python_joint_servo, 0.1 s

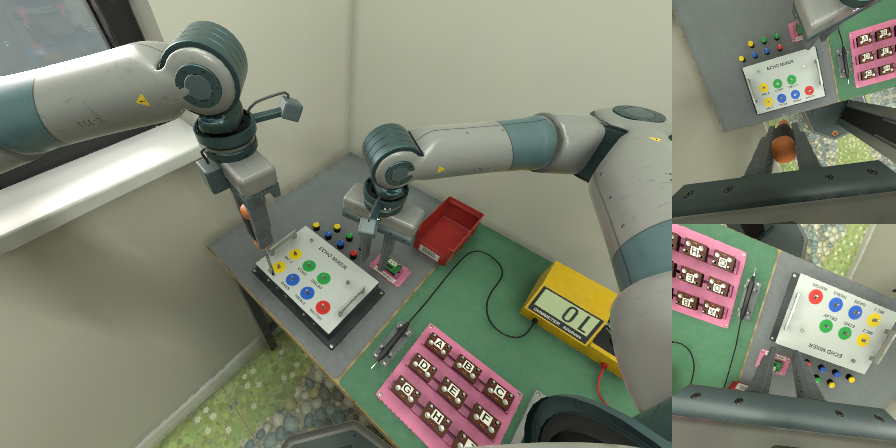R joints 82 42 -88 131 -98 92 -48, 456 -165 118, 1 -1 -100, 69 72 0, 30. L joints 91 23 -77 120 -83 101 36, 467 44 245, 0 0 -100, -89 -46 0, 29. Torso joints 707. Base. Head -12 49. Camera 132 -17 629, 64 -14 -76, -21 -98 0
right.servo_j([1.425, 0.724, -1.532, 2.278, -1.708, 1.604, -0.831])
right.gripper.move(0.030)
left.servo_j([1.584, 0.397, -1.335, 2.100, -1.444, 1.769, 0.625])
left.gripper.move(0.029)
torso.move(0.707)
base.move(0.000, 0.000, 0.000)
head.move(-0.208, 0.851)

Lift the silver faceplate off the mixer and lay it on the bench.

right.servo_j([1.389, 0.643, -1.536, 2.345, -1.733, 1.621, -0.507])
left.servo_j([1.552, 0.518, -1.281, 2.146, -1.432, 1.810, -0.030])
left.gripper.move(0.000)
head.move(-0.206, 0.851)
